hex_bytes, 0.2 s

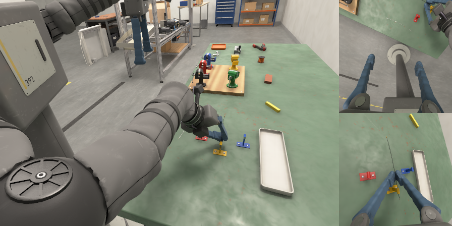R 146 411 461, 61 74 29, 79 -54 -29, 0. L -96 169 615, 0 100 0, -7 0 -100, 124. Camera 449, -4 55 83, 100 7 0

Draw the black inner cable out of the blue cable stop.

7D77FE7E880E7FD806FFF800800800800800800000
